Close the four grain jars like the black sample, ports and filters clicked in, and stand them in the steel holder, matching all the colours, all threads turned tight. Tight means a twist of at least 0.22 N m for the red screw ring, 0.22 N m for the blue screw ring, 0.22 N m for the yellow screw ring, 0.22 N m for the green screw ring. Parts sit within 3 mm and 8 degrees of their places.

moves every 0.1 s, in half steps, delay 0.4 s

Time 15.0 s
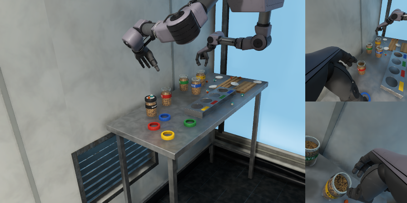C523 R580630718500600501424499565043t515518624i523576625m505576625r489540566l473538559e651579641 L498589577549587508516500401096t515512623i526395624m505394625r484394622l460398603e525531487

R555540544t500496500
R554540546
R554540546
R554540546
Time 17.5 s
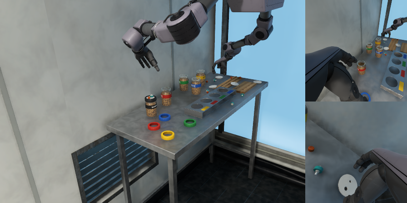C523 R616659749499600501425498566070t515504624i524589626m505589626r489540566l473538559e661569669 L498589577549587508516500401096t515512623i526395624m505394625r484394622l460398603e525531487

R500512500
R500512500
R500510500
R500510500
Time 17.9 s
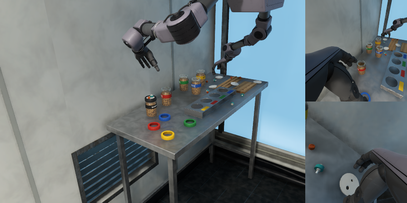C523 R616661749499600501425498566070t515504624i524589626m505589626r489540566l473538559e659569670 L498589577549587508516500401096t515512623i526395624m505394625r484394622l460398603e525531487

R500512500
R500512500
R500512500
R500512500
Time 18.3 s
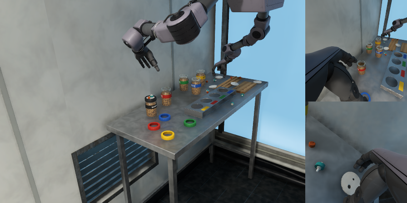C523 R616663749499600501425498566070t515504624i524589626m505589626r489540566l473538559e657569671 L498589577549587508516500401096t515512623i526395624m505394625r484394622l460398603e525531487

R500510500
R500500497
Rt499503500m500501500
Rm500501500
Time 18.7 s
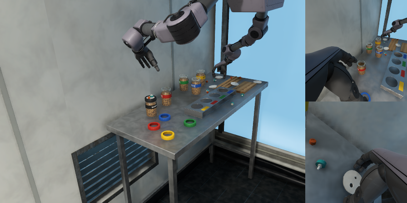C523 R616665749498600501425498566071t515503624i524589626m505589626r489540566l473538559e654569672 L498589577549587508516500401096t515512623i526395624m505394625r484394622l460398603e525531487

hold
hold
hold
R500500500501498499500t500504500i500499500m500497500
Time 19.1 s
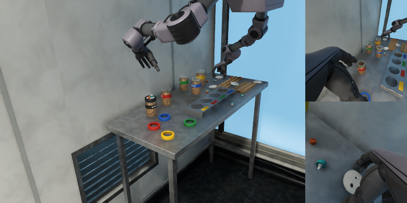C523 R616665749499600501425499566070t515504624i524589626m505589625r489540566l473538559e655569672 L498589577549587508516500401096t515512623i526395624m505394625r484394622l460398603e525531487

Rt500506500i500496500m500495500
R500500500m500495500
Rt500505500i500496500m500495500
Rt500505500i500496500m500495500
Rt500505500i500496500m500495500
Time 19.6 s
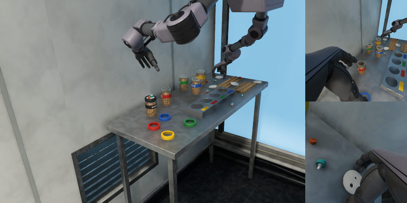C523 R616665749499600501424499565066t515507624i524588626m505587625r489540566l473538559e655569672 L498589577549587508516500401096t515512623i526395624m505394625r484394622l460398603e525531487

Ri500496500m500495500
Rt500504500i500495500m500495500
Rt500499500i500495500m500500499
Ri500495500m500501500
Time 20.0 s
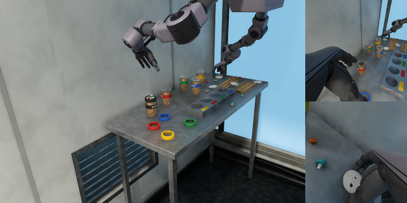C523 R616665749499600501424499565055t515512624i524583626m505581625r489540566l473538559e655569672 L498589577549587508516500401096t515512623i526395624m505394625r484394622l460398603e525531487

Rt500504500i500499500m500497500
Rt501513499i500497499m500494499r500500498l500500498
Rt502520498i500494499m500491498r500500497
Ri499492499m500492498l500500497
R500498500t501519497i499491499m500490498r500500497
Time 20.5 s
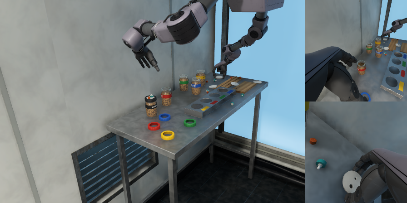C523 R616665749499600501424499565053t515510624i523578626m505579625r489540566l473538559e655569672 L498589577549587508516500401096t515512623i526395624m505394625r484394622l460398603e525531487

R499480499r500500497l500500498
R492460494l500500498
R477438478r500500497l500500498
R455424460
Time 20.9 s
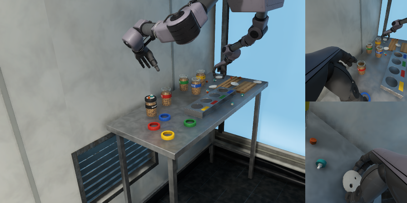C523 R616665749499600501424499565050t515513624i523578625m505578625r489540563l473538556e655569672 L498589577549587508516500401096t515512623i526395624m505394625r484394622l460398603e525531487

R435422446r500501497l500501498
R421426437499500501500
R413430428
R410438425r500501499l500501498
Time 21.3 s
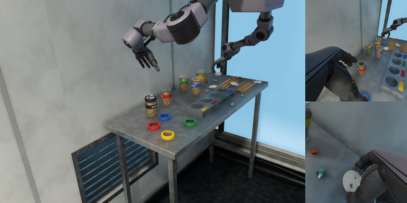C523 R611653745500600501424499565050t514514624i523578625m505578625r489540559l473538554e664571664 L498589577549587508516500401096t515512623i526395624m505394625r484394622l460398603e525531487

R409444424
R413452428
R421468434r500501499l500501499
R435488446
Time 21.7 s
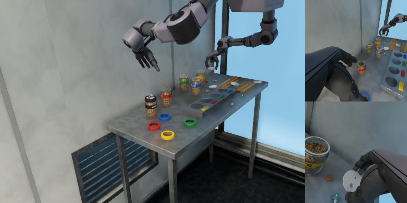C523 R594638730499600501424499565050t514514624i523578625m505578625r488541557l473539552e662576652 L498589577549587508516500401096t515512623i526395624m505394625r484394622l460398603e525531487

R459508465
R481522485
R494520497
R499510499
